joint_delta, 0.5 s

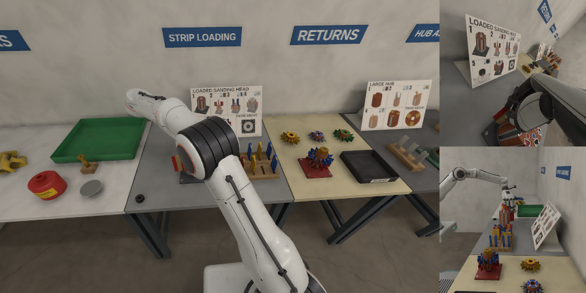R joints -34 42 66 -70 100 81, 693 254 171, 4 -3 -100, 37 -93 5, 2, tips 23 54 176, 35 78 178, 10 78 177, -14 61 79, -31 59 72. Torso joints 505. Base. Camera 24 151 756, 72 -6 -69, -9 -100 0

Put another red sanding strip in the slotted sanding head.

R500505510507483518498t505528489i496485494m498486494r500500500l501500500 B500500500
